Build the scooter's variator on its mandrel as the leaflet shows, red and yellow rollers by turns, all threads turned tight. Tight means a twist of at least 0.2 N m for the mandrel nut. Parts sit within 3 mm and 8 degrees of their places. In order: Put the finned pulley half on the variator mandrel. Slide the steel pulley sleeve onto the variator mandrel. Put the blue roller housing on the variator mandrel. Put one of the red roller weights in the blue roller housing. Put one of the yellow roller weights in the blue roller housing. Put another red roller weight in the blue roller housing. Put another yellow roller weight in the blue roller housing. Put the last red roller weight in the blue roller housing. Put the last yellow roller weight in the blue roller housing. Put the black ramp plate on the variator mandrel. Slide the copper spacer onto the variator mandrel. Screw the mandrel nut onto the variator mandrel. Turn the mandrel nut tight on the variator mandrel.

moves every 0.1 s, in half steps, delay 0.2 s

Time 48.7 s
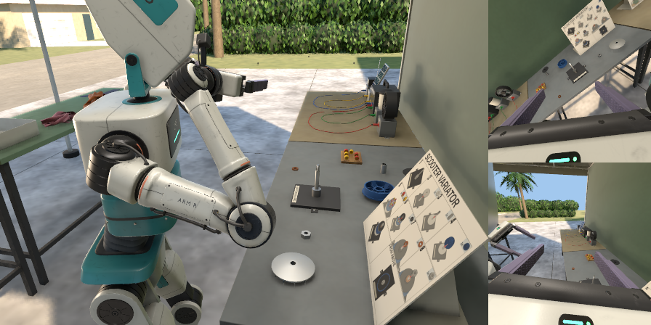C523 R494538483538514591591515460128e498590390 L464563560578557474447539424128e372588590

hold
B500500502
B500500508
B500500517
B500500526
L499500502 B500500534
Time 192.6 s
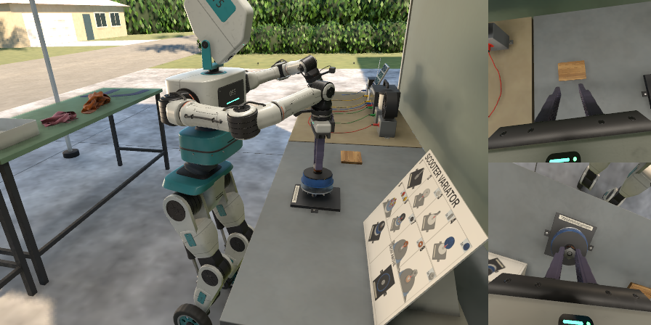C523 R558624524500600501509499600026e495569485 L592611621541591492481500402046e543566697

R500500500500606500500
R500500500500606500500
R500500500499606502500
R500500500499608502500
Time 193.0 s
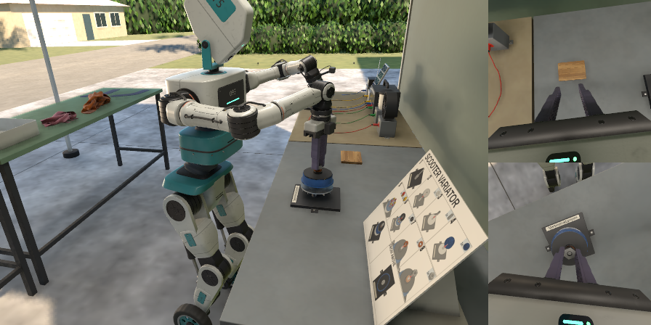C523 R558624524500600501576500566026e495569485 L592611621541591492481500402046e543566697

R500500500499608502500
R500500500499606502500
R500500500499606502500
R500500500499606502500e503510502
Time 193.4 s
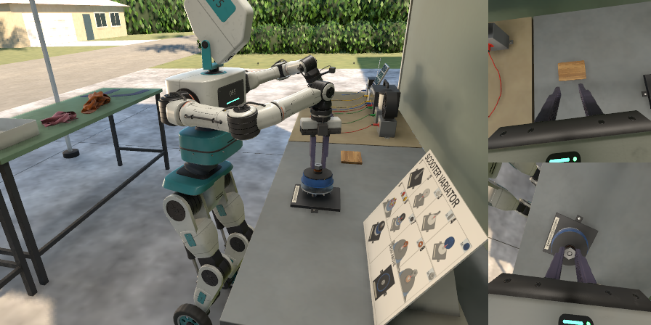C523 R558624524500600501600500491026e495569485 L592611621541591492481500402046e543566697

R500500500499606502500
R500500500499606502500
R500500500500606500500
R500500500500606500500
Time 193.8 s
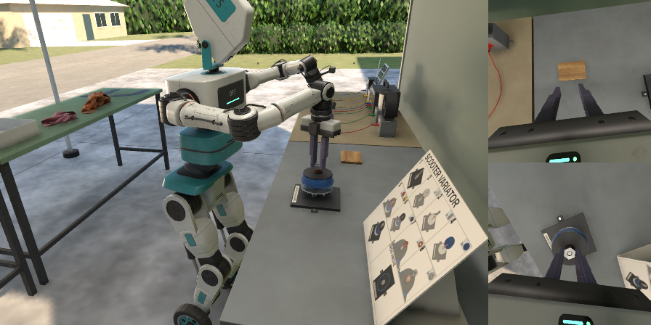C523 R558624524500600500563500422026e495570485 L592611621541591492481500402046e543566697

R500500500499606502500
R500500500500606500500
R500500500500608500500
R500500500499608502500
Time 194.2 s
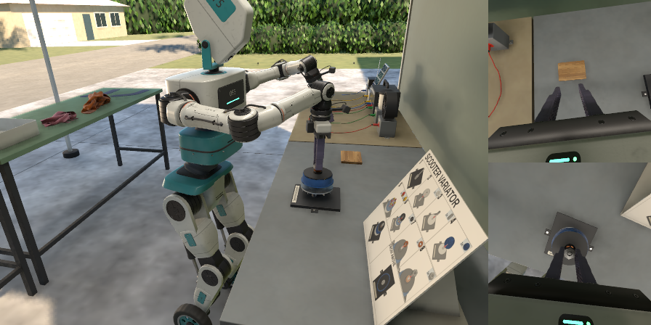C523 R558624524500600500488500401026e496571485 L592611621541591492481500402046e543566697

R500500500500606500500
R500500500500606500500
R500500500499606502500
R500500500500606500500
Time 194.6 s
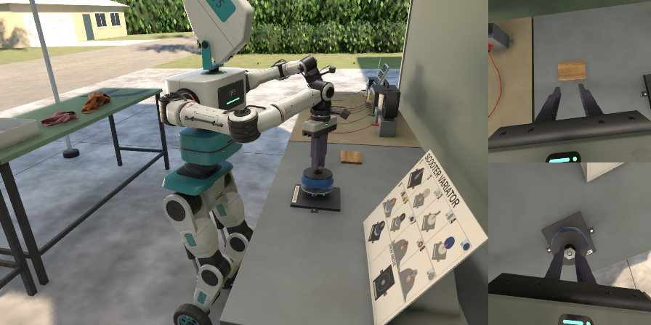C523 R558624524500600500420500440026e495571485 L592611621541591492481500402046e543566697

R500500500500606500500
R500500500499606502500
R500500500500600500512
R500500500500562500500
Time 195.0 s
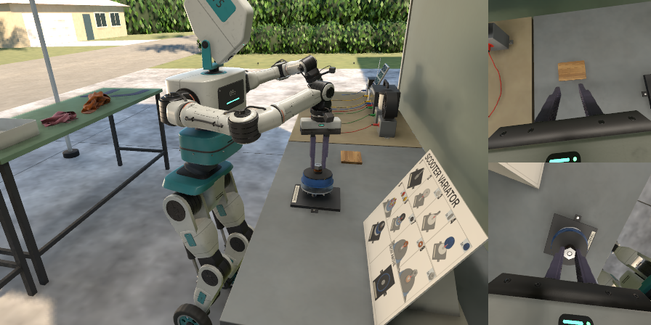C523 R558624524500600500401500516026e496572485 L592611621541591492481500402046e543566697

hold
R500500500500504500500
hold
hold
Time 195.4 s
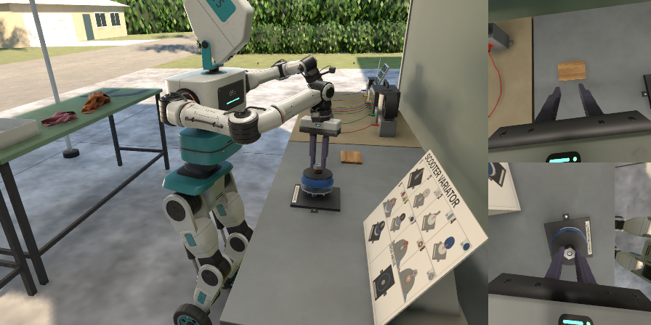C523 R558624524500600500414500551034e496572485 L592611621541591492481500402046e543566697

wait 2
R500500500500456500500
R500500500500414500500
R501500498500400500500
R501500498500400500500
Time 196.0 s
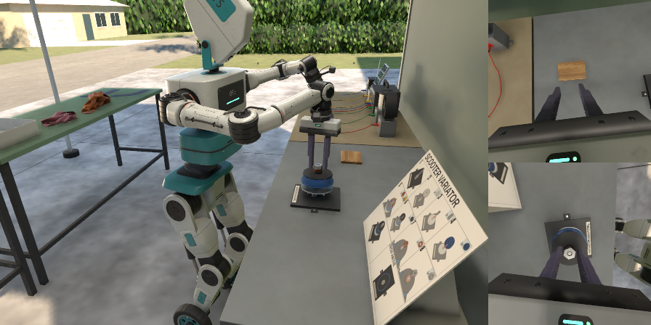C523 R558624524500600500409500540038e496572485 L592611621541591492481500402046e543566697

R500500500500400500500
R500500500500400500500
R500500500500398500500
R502500501500398500500
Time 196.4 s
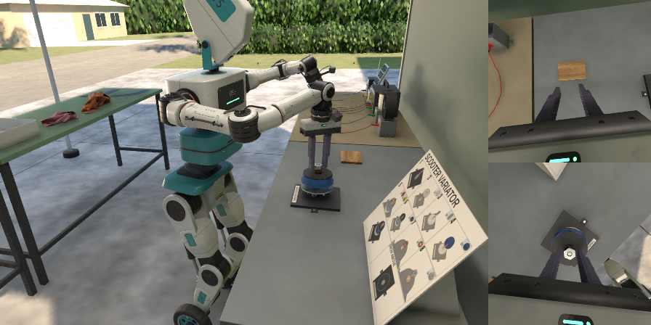C523 R558624524500600500406500467038e496571485 L592611621541591492481500402046e543566697

R501500503500400500500
R499500502500400500500
R500500500502400501500
R501500498503400499500
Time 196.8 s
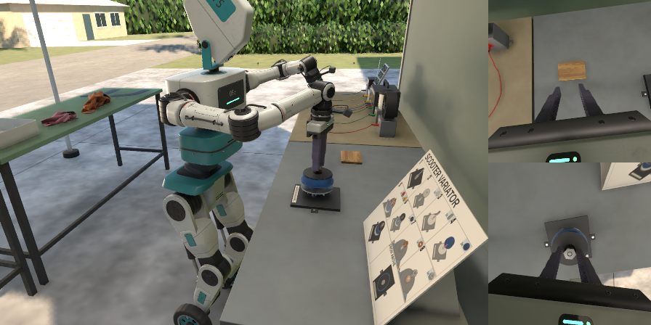C523 R558624524500600500455500411038e496571485 L592611621541591492481500402046e543566697

R500500500501398498500
R498500499500398500500
R500500500500400500500
R500500500500400500500
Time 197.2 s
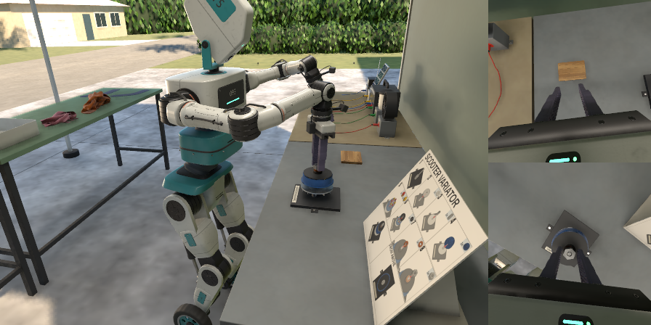C523 R558624524500600500529501404038e495570485 L592611621541591492481500402046e543566697

R500500500500400500500
R500500500500400500500
R500500500500398500500
R500500500500398500500
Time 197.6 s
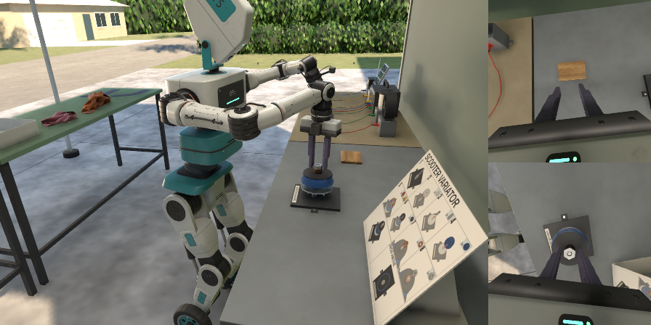C523 R558624524500600500587500451038e496570485 L592611621541591492481500402046e543566697

R500500500502400501500
R500500500502406501462
R500500500500442500500
R500500500500480500500
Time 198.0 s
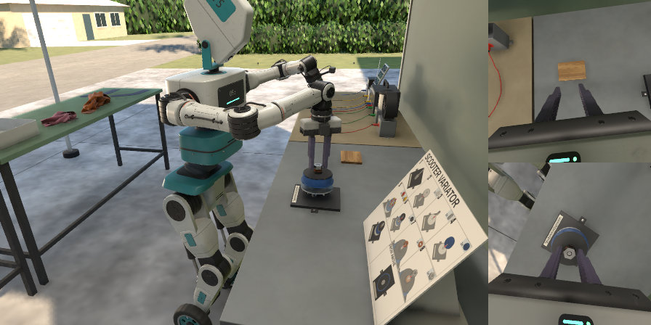C523 R558624524500600500597500525038e495569485 L592611621541591492481500402046e543566697

hold
R500500500500508500500
R500500500500546500500
R500500500500588500500
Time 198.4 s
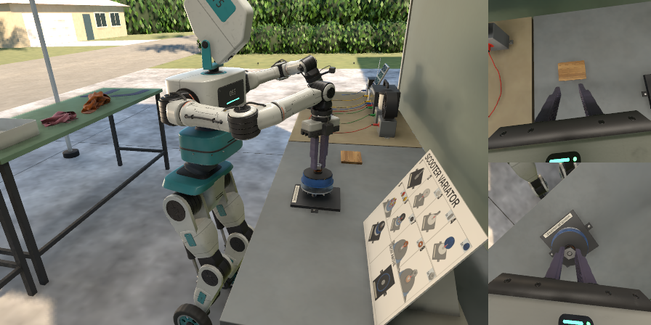C523 R558624524499600500587501549026e495569485 L592611621541591492481500402046e543566697

R500500500500608500500
R502500501500610500500
R502500501500610500500
R502500501500610500500
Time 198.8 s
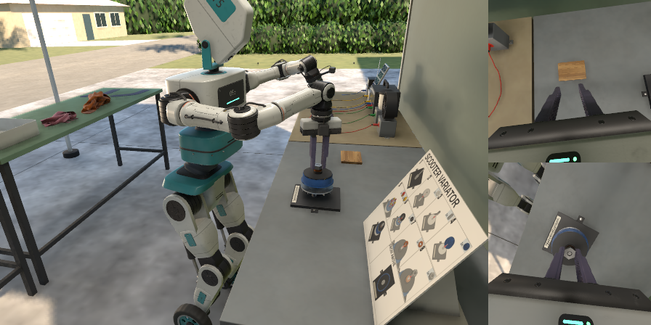C523 R558624524499600500600501496026e495569485 L592611621541591492481500402046e543566697

R502500501500610500500
R502500501499610502500
R502500501499610502500
R502500501500610500500
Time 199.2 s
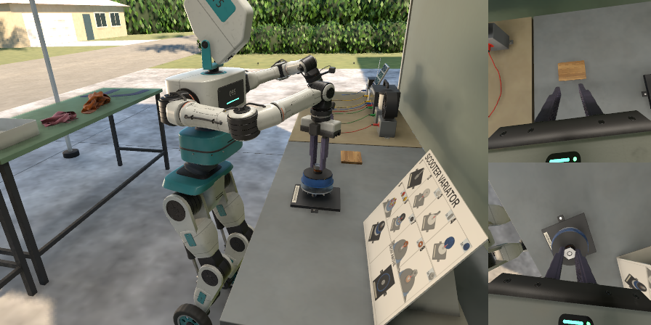C523 R558624524500600501565501424026e495570485 L592611621541591492481500402046e543566697

R502500501500612500500
R503500499499612502500e503506502
R503500499499610502500
R503500499498610499500
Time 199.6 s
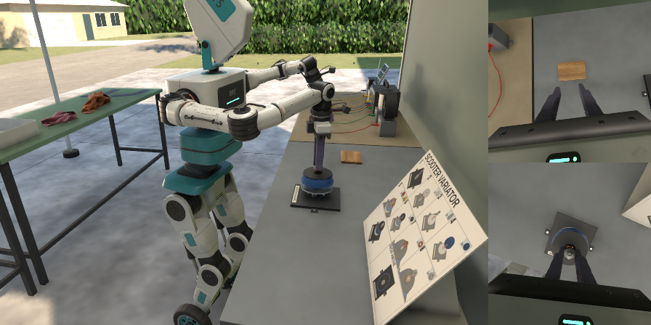C523 R558624524500600501487501401026e495570485 L592611621541591492481500402046e543566697

R503500499498610499500
R501500498499610502500
R501500498499610502500
R501500498499610502500
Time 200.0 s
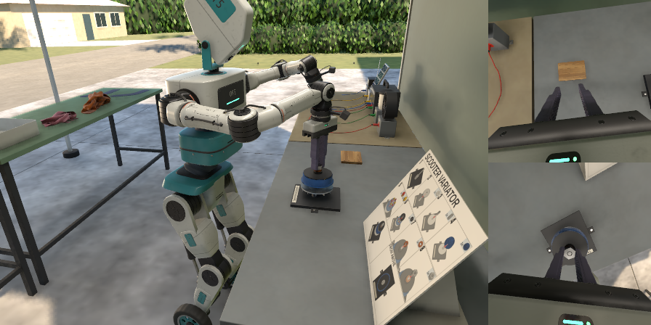C523 R558624524500600501418500443026e495571485 L592611621541591492481500402046e543566697

R501500498499612502500
R501500498499604502512
R501500498499564502500
R500500500499522502500
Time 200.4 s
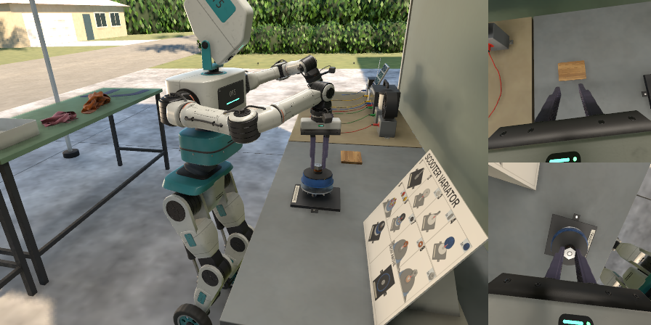C523 R558624524500600501403500523026e495572485 L592611621541591492481500402046e543566697

hold
R500500500
hold
R500500500500500500500
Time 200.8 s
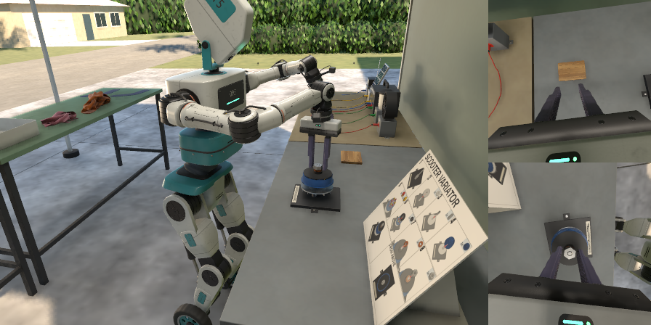C523 R558624524500600500413500549038e496572485 L592611621541591492481500402046e543566697

hold
hold
R498500499500458500500
R500500500500416500500
R500500500500400500500
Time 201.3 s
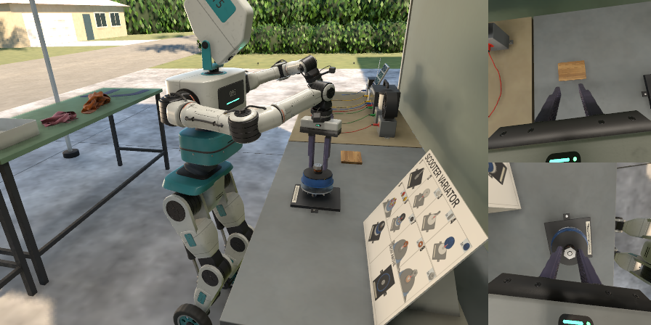C523 R558624524500600500411500546038e496572485 L592611621541591492481500402046e543566697

R500500500500398500500
R500500500500398500500
R500500500501400498500
R500500500501400498500
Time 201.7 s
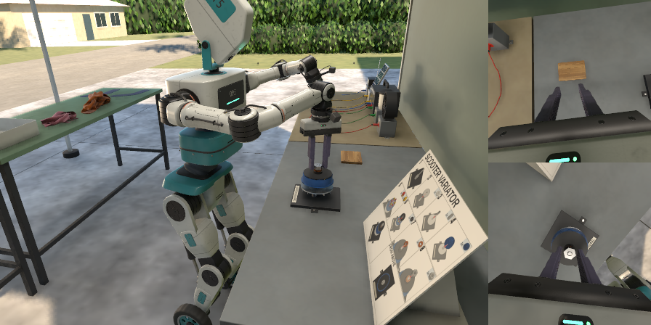C523 R558624524499600500404499473038e496571485 L592611621541591492481500402046e543566697

R501500498500398500500
R500500500500398500500
R500500500500400500500
R500500500500400500500
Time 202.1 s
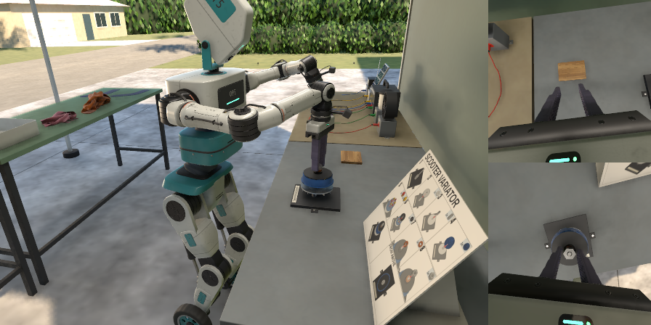C523 R558625524500600500449500414038e496571485 L592611621541591492481500402046e543566697

R500500500500398500500
R500500500500398500500
R500500500500400500500
R500500500502400501500
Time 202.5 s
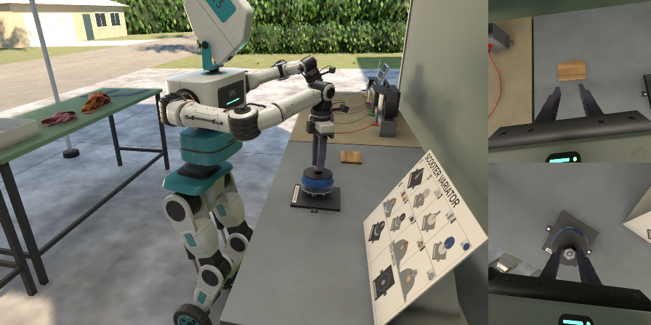C523 R558625524500600500523500403038e496570485 L592611621541591492481500402046e543566697

R500500500502398501500
R500500500501398498500
R500500500501400498500
R500500500500400500500
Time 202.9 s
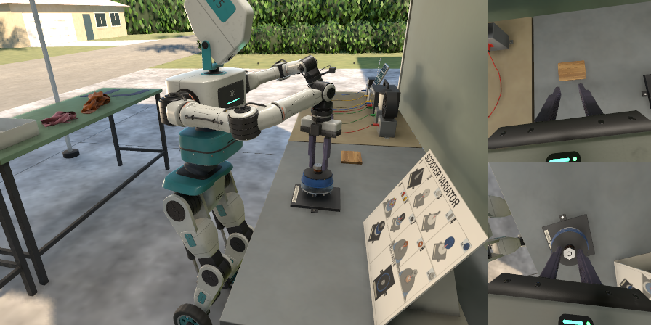C523 R558625524499600500584501446038e496570485 L592611621541591492481500402046e543566697

R500500500500400500500
R500500500500398500500
R500500500500406500462
R500500500500442500500
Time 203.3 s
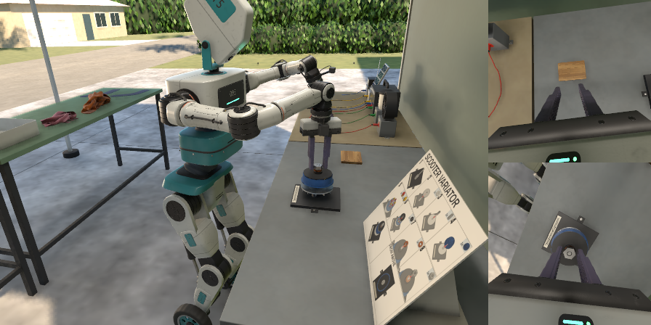C523 R558625524500600500598500519038e495569485 L592611621541591492481500402046e543566697

R500500500500480500500
hold
R500500500500508500500
R500500500500544500500
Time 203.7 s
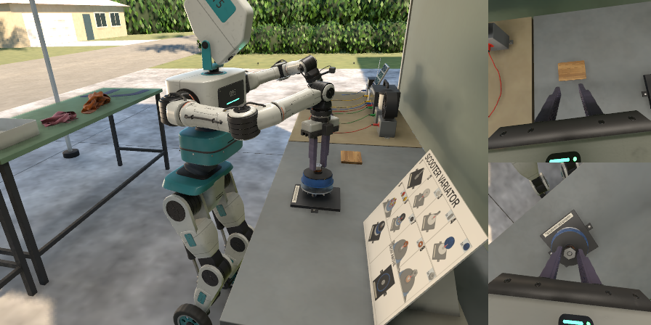C523 R558625524500600500585500552030e495569485 L592611621541591492481500402046e543566697

R500500500500582500500
R500500500500602500500
R502500501500606500500
R502500501500604500500
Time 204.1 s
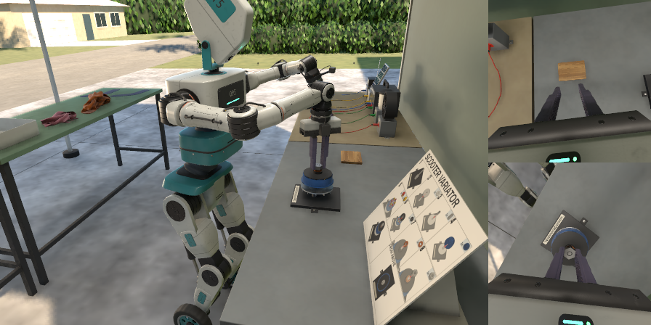C523 R558625524500600500599500513026e495569485 L592611621541591492481500402046e543566697

R502500501500604500500
R502500501500604500500
R502500501500604500500
R502500501500606500500
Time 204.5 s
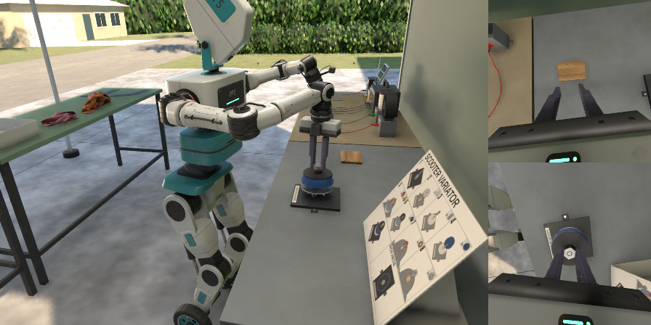C523 R558625524500600500579500438026e495570485 L592611621541591492481500402046e543566697

R502500501500606500500
R502500501500604500500
R502500501500604500500e502508501
R503500499500604500500
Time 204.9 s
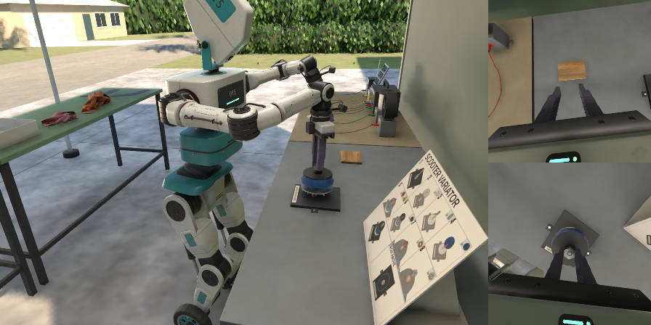C523 R558625524500600500511500401026e495570485 L592611621541591492481500402046e543566697

R503500499500604500500
R503500499500606500500
R503500499500606500500
R501500498500604500500
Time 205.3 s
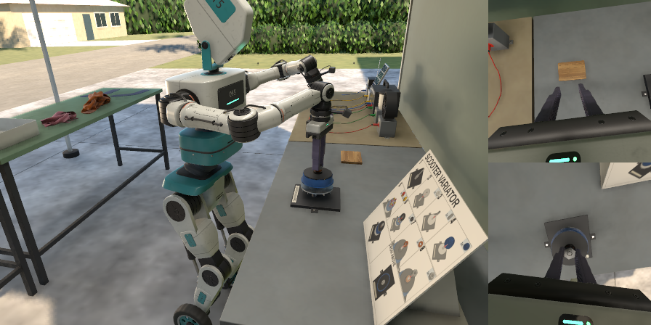C523 R558625524500600500438500422026e495571485 L592611621541591492481500402046e543566697

R501500498500604500500
R501500498500606500500
R501500498500606500500
R501500498500606500500
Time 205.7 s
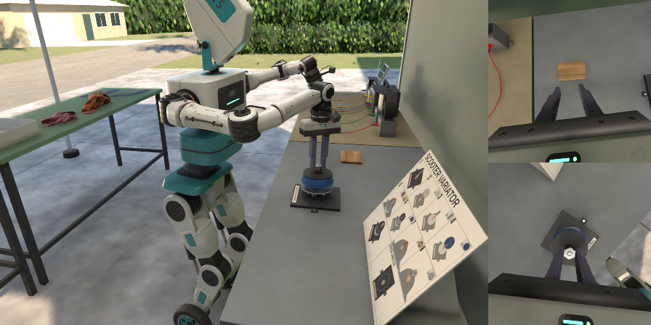C523 R558625524500600500401500490026e495572485 L592611621541591492481500402046e543566697

R501500498500598500512
R501500498500560500500
R500500500500522500500
hold
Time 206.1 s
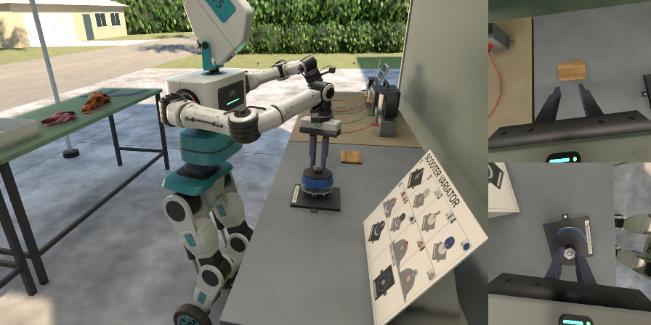C523 R558625524500600500419500559026e496572485 L592611621541591492481500402046e543566697

hold
R500500500
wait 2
R500500500500456500500
R500500500500414500500
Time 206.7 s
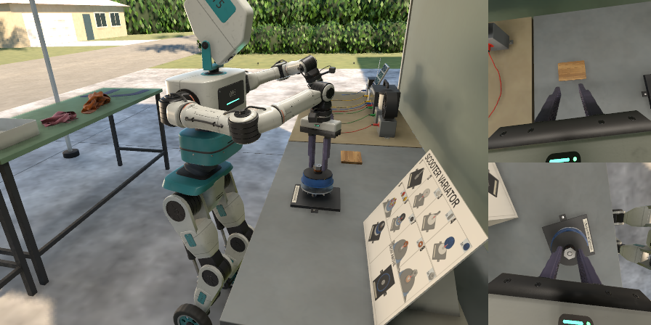C523 R558625524500600500422500562038e496572485 L592611621541591492481500402046e543566697

R500500500500400500500
R500500500500400500500
R500500500500400500500
R500500500500400500500
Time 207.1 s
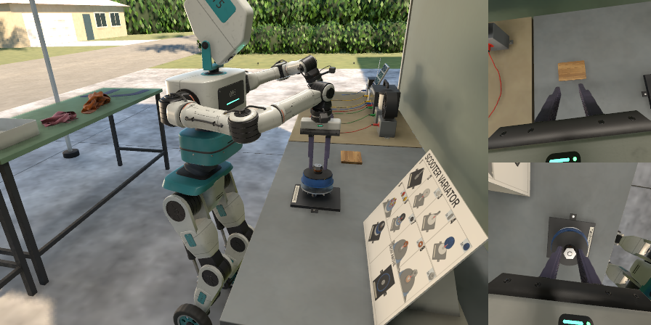C523 R558625524500600500401500516038e496572485 L592611621541591492481500402046e543566697

R500500500500400500500
R500500500500400500500
R500500500500398500500
R500500500500398500500
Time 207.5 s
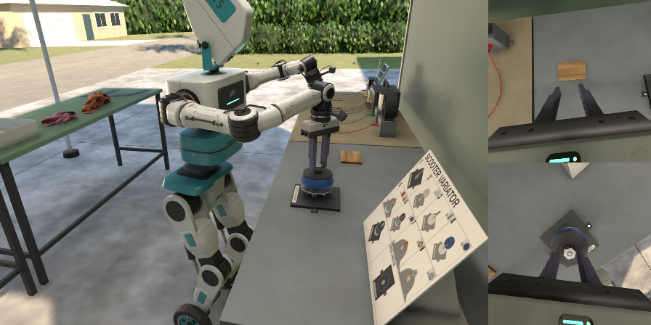C523 R558625524500600500417500444038e496571485 L592611621541591492481500402046e543566697

R500500500502400501500
R500500500502400501500
R500500500501400498500
R500500500501400498500
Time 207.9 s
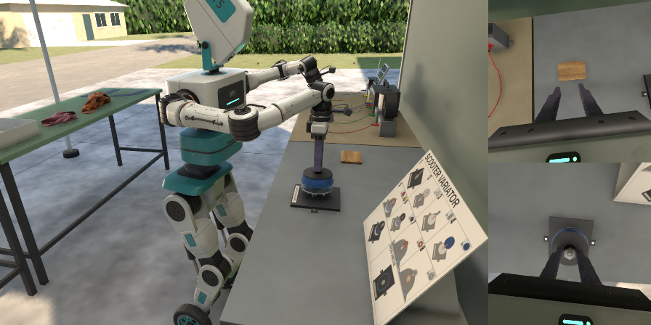C523 R558625524499600500479500402038e496571485 L592611621541591492481500402046e543566697

R500500500500398500500
R500500500500398500500
R500500500500400500500
R500500500500400500500
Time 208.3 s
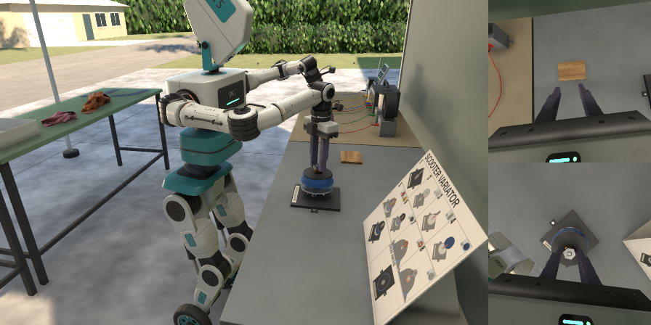C523 R558625524500600500553500415038e495570485 L592611621541591492481500402046e543566697

R500500500500400500500
R500500500500400500500
R500500500500400500500
R500500500502406501462
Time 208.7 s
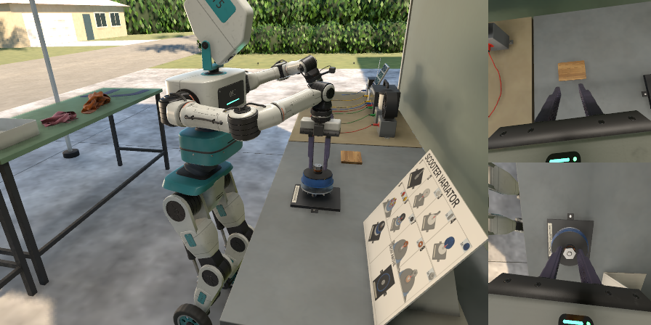C523 R558625524500600500597500474038e495570485 L592611621541591492481500402046e543566697

R500500500502442501500
R500500500500480500500
hold
R500500500500508500500
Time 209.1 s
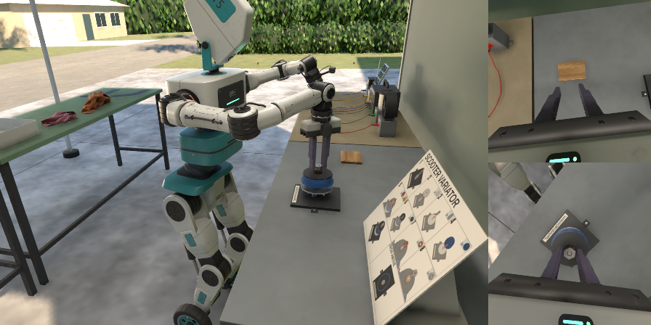C523 R558625524499600500593500536027e495570485 L592611621541591492481500402046e543566697

R500500500500546500500
R500500500498588499500
R502500501498606499500
R502500501500610500500
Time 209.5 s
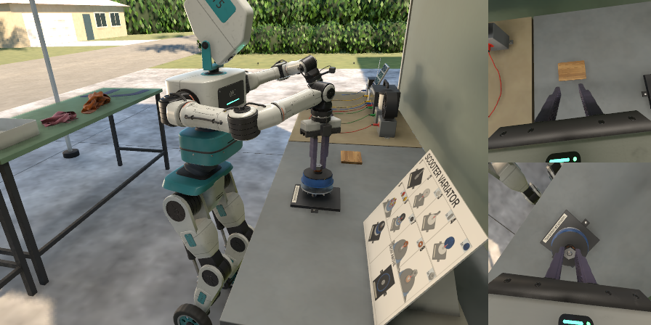C523 R558625524499600500597500524026e495570485 L592611621541591492481500402046e543566697

R502500501500610500500
R502500501500610500500
R502500501500610500500
R502500501499610502500
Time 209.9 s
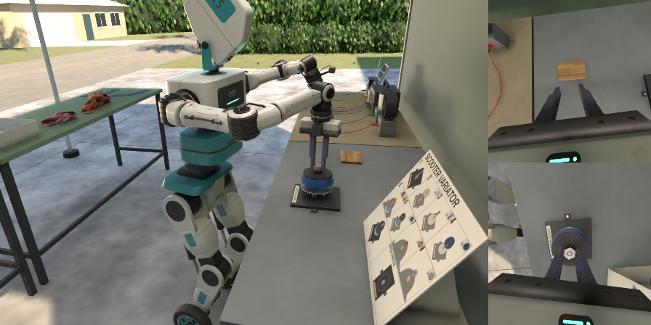C523 R558625524500600500584500445026e495570485 L592611621541591492481500402046e543566697

R502500501499610502500
R502500501500610500500
R503500499500610500500
R503500499500610500500e502508501
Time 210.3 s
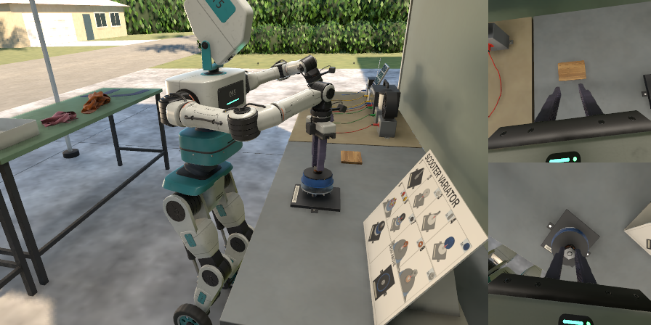C523 R558625524499600500516500401026e495570485 L592611621541591492481500402046e543566697

R503500499500612500500 Le499496502
R503500499499612502500
R503500499499610502500
R501500498499610502500
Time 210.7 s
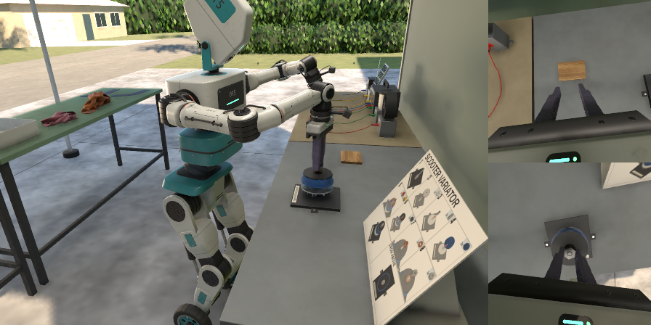C523 R558625524500600501438500422026e495571485 L592610621541591492481500402046e543566697

R501500498499610502500e504512505
R501500498499610502500
R501500498499610502500
R501500498499604502512
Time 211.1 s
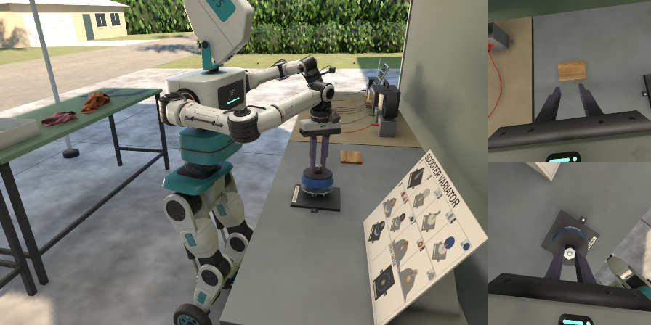C523 R558625524500600501400500493026e495572485 L592611621541591492481500402046e543566697

R501500498499566502500
hold
hold
hold
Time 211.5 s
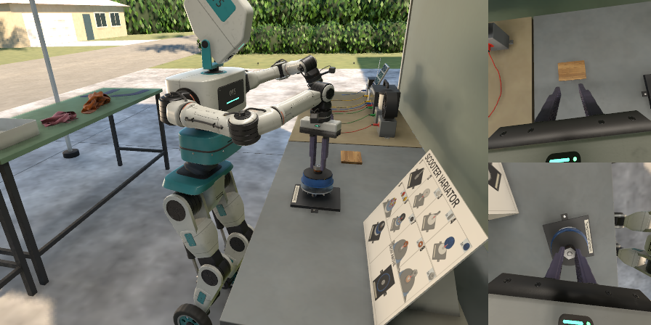C523 R558625524500600500419500559034e496573485 L592611621541591492481500402046e543565697

hold
R500500500500456500500
R500500500500412500500
R500500500500398500500
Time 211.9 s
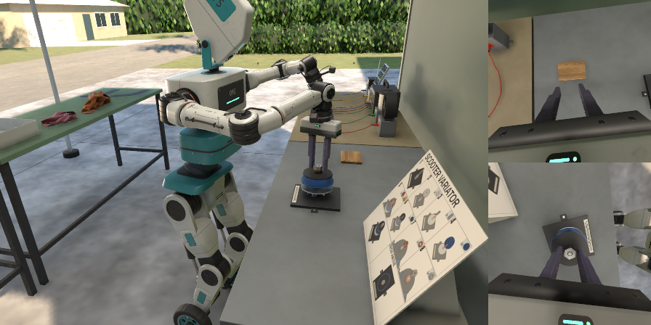C523 R558625524500600500417500556038e496573485 L592611621541591492481500402046e543565697

R500500500500396500500
R500500500501396498500
R500498500501396498500
R498498499500396500500
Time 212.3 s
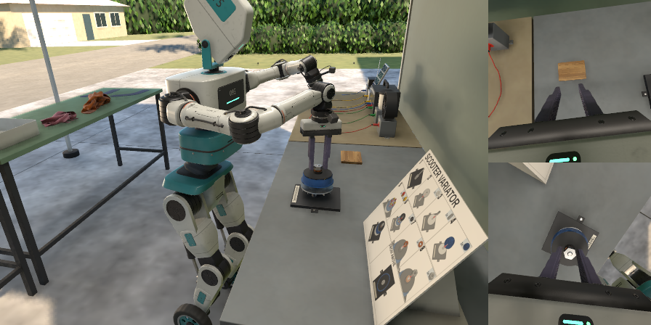C523 R558625524499600500402499483038e496572485 L592611621541591492481500402046e543565697

R500500500500396500500
R499500502500396500500
R499500502500396500500
R500500500500396500500
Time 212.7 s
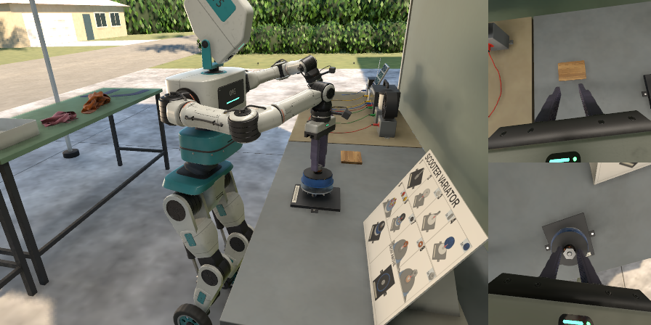C523 R558625524500600500443500418038e496571485 L592611621541591492481500402046e543565697

R500500500500396500500
R500500500502396501500
R500500500502396501500
R500500500501396498500
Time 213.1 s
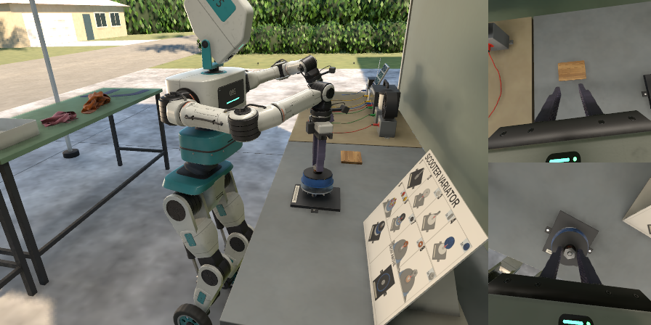C523 R558625524500600500518500402038e496571485 L592611621541591492481500402046e543565697

R500500500501404498462
R500500500500440500500
R500500500
hold
